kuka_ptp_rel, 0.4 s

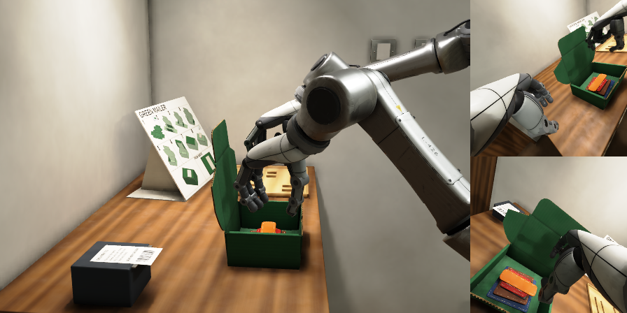R joints 65 33 -72 121 30 -98 94, 599 -1 198, 8 0 -100, 100 -1 8, 30, tips 14 19 122, 17 83 124, 7 47 81, -11 44 71. L joints 19 36 6 124 61 -92 13, 574 304 203, -3 -27 -96, -91 41 -9, 40, tips 14 -22 134, 25 -79 135, 7 -79 135, -11 -79 131. Torso joints 779. Base. Camera 538 1118 463, 12 -97 -22, -99 -13 -1

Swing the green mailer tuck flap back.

R: PTP_REL {A1 6.94, A2 3.17, A3 7.54, A4 1.32, A5 8.23, A6 -2.76, A7 -3.83}
R: GRIP(30.0)
L: PTP_REL {A1 0.14, A2 0.06, A3 0.04, A4 -0.13, A5 0.11, A6 -0.06, A7 0.02}
L: GRIP(40.6)
SET_torso({t1 -1.2})
